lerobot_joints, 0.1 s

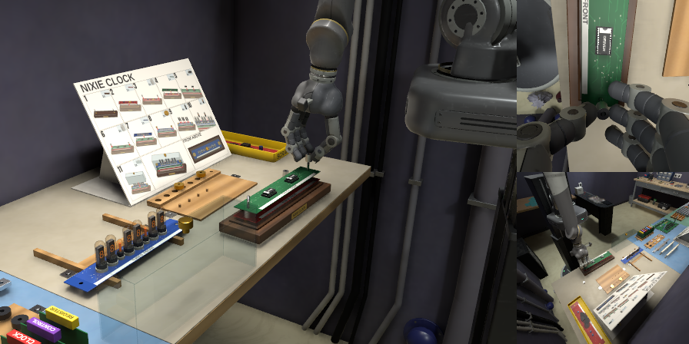R joints 30 30 4 141 -20 3 7, 382 -150 112, 10 -3 -99, 96 -25 11, 13, tips 0 -19 176, 30 15 177, 0 17 179, -30 14 178. Torso joints 890. Base. Camera 135 1078 541, 27 -89 -36, -95 -30 3
{"j1.pos": 29.5, "j2.pos": 30.4, "j3.pos": 3.9, "j4.pos": 141.2, "j5.pos": -20.0, "j6.pos": 3.1, "j7.pos": 6.6, "grip.pos": 8, "thumb_x.pos": 0.0, "thumb_y.pos": -18.8, "thumb_z.pos": 175.6, "index_x.pos": 30.3, "index_y.pos": 14.5, "index_z.pos": 177.4, "middle_x.pos": 0.0, "middle_y.pos": 17.2, "middle_z.pos": 178.7, "ring_x.pos": -30.3, "ring_y.pos": 14.4, "ring_z.pos": 177.5, "t1.pos": 890.1, "forward.pos": 0.0, "left.pos": 0.0, "turn_left.pos": 0.0}

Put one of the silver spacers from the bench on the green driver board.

{"j1.pos": 28.1, "j2.pos": 32.8, "j3.pos": 2.4, "j4.pos": 140.7, "j5.pos": -19.4, "j6.pos": 0.7, "j7.pos": 7.4, "grip.pos": 0, "thumb_x.pos": 0.0, "thumb_y.pos": -16.4, "thumb_z.pos": 175.0, "index_x.pos": 30.3, "index_y.pos": 15.0, "index_z.pos": 177.4, "middle_x.pos": 0.0, "middle_y.pos": 13.3, "middle_z.pos": 177.6, "ring_x.pos": -30.3, "ring_y.pos": 14.9, "ring_z.pos": 177.5, "t1.pos": 890.1, "forward.pos": -0.1, "left.pos": 0.0, "turn_left.pos": 0.0}
